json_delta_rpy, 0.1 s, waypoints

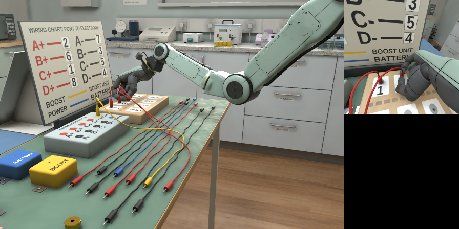R 812 -146 769, 23 44 -87, 89 -46 0, 1, tips 22 42 128, 28 69 131, 8 54 76, -14 51 68. Base. Camera 235 881 1084, 31 -90 -30, -94 -33 1

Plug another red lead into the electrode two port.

{"arm": {"position": {"x": -7.3, "y": -14.2, "z": 13.6}, "rotation": {"roll": 0.0, "pitch": -0.1, "yaw": 0.0}, "grip": 0.03, "thumb": {"thumb_x": 1.1, "thumb_y": -3.0, "thumb_z": -0.7}, "index": {"index_x": 0.0, "index_y": 3.6, "index_z": -1.0}, "middle": {"middle_x": 0.0, "middle_y": 0.2, "middle_z": 0.5}, "ring": {"ring_x": 0.0, "ring_y": -0.8, "ring_z": 0.5}}, "base": {"forward": 0.1, "left": 0.2, "turn_left": 0.0}}
